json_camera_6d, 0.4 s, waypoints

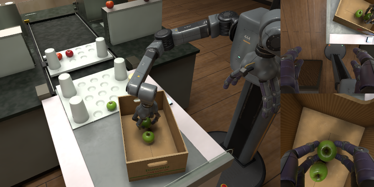R 32 158 1207, -2 61 79, 88 -37 30, 41, tips 23 -31 175, 22 29 175, -22 31 175, -22 -30 175. L 393 11 783, 4 76 65, -48 -56 68, 151, tips 22 88 176, 22 -88 176, -22 -88 176, -22 88 176. Camera 958, -4 -76 -65
{"right": {"position": [0.032, 0.158, 1.207], "rotation": [-0.477, -0.700, 0.531, 0.879, -0.369, 0.303], "gripper": 0.041, "thumb": [0.023, -0.031, 0.175], "index": [0.022, 0.029, 0.175], "middle": [-0.022, 0.031, 0.175], "ring": [-0.022, -0.030, 0.175]}, "left": {"position": [0.393, 0.011, 0.783], "rotation": [-0.878, 0.338, -0.339, -0.477, -0.558, 0.679], "gripper": 0.151, "thumb": [0.022, 0.088, 0.176], "index": [0.022, -0.088, 0.176], "middle": [-0.022, -0.088, 0.176], "ring": [-0.022, 0.088, 0.176]}}

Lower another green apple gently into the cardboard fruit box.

{"right": {"position": [0.032, 0.170, 1.224], "rotation": [-0.478, -0.699, 0.532, 0.878, -0.368, 0.306], "gripper": 0.026, "thumb": [0.023, -0.022, 0.172], "index": [0.022, 0.016, 0.171], "middle": [-0.022, 0.016, 0.171], "ring": [-0.022, -0.015, 0.171]}, "left": {"position": [0.393, 0.011, 0.784], "rotation": [-0.878, 0.338, -0.339, -0.477, -0.558, 0.679], "gripper": 0.151, "thumb": [0.022, 0.088, 0.176], "index": [0.022, -0.088, 0.176], "middle": [-0.022, -0.088, 0.176], "ring": [-0.022, 0.088, 0.176]}}
